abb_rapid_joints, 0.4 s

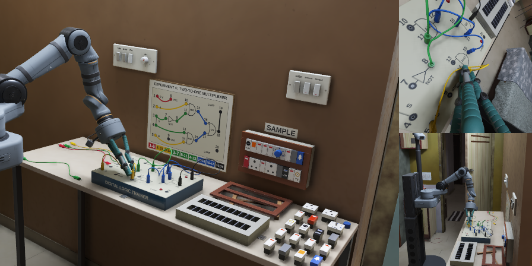R joints -25 42 49 118 -98 43 60, 498 -210 80, -4 -62 -79, -9 -78 62, 13. Torso joints 773. Base. Camera -688 -1132 682, 84 46 -28, 49 -87 7
MoveAbsJ [-25.3,42.4,49.3,118.3,-97.8,43.1,60.4], vmax, fine, tool0;
g_MoveTo 13.5;
Set_torso [773.3];
Set_base [0.0,0.0,0.0];

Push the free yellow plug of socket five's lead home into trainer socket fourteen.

MoveAbsJ [-24.8,42.6,48.3,119.0,-97.0,41.2,59.9], vmax, fine, tool0;
g_MoveTo 23.5;
